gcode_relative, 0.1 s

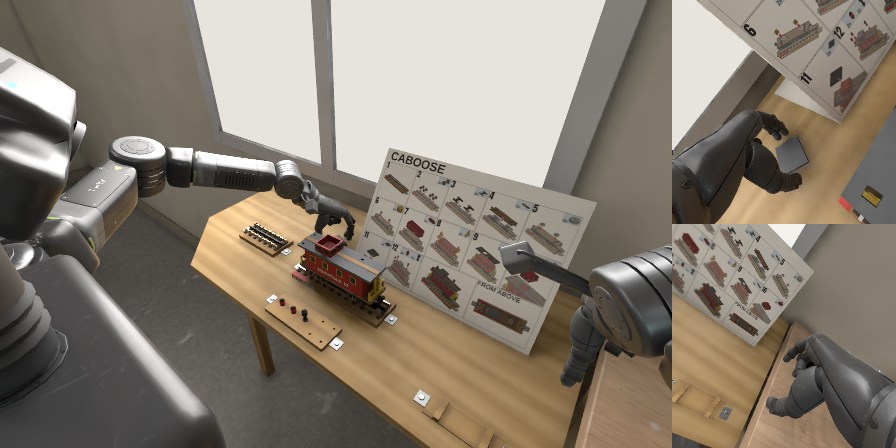R 445 -327 197, 0 0 -100, 100 0 0, 41, tips 15 8 124, 15 85 125, 7 43 74, -10 40 66, -22 39 60. L 620 225 23, 0 -1 -100, -90 43 0, 63, tips 15 -8 124, 24 -86 126, 7 -86 126, -10 -40 66, -21 -39 60. Base. Camera 57 -278 586, 62 54 -56, 64 -77 -3

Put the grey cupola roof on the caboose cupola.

T1 G91 G1 X0.0 Y0.0 Z0.0 A0.0 B0.0 C0.0 S41.3
T2 G91 G1 X0.2 Y0.1 Z-2.1 A0.0 B0.0 C0.0 S54.0
T2 M100 (thumb) 0.0 -1.0 0.0
T2 M100 (index) 0.0 1.0 0.0
T2 M100 (middle) 0.0 1.2 0.0
